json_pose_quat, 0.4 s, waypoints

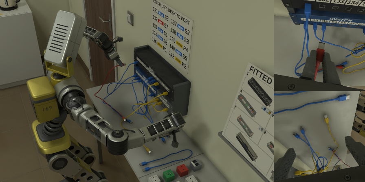R 413 -389 185, 2 53 -85, -100 3 0, 100. L 434 155 310, 49 -8 -87, -18 -98 -1, 14. Base. Camera -209 -1341 1245, 37 73 -57, 89 -45 0
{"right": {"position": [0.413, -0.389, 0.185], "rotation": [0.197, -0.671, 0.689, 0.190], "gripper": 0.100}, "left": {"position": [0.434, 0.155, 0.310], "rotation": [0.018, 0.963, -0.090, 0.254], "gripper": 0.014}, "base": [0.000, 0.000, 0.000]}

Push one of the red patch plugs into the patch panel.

{"left": {"position": [0.494, 0.149, 0.304], "rotation": [-0.002, 0.967, -0.011, 0.256], "gripper": 0.000}}
